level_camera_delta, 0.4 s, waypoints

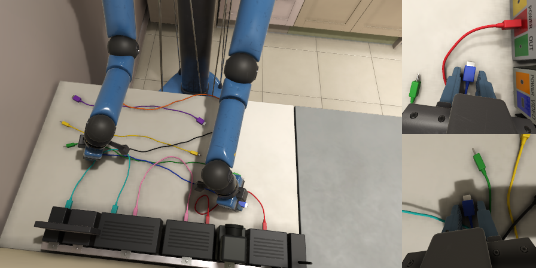R -343 870 312, -42 91 1, 1 0 100, 29. L 151 869 151, 40 91 -14, -34 0 -94, 29. Base. Camera 888, 3 91 41, 100 -3 0

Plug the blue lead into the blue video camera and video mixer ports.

L500501501500499500471 B500500500
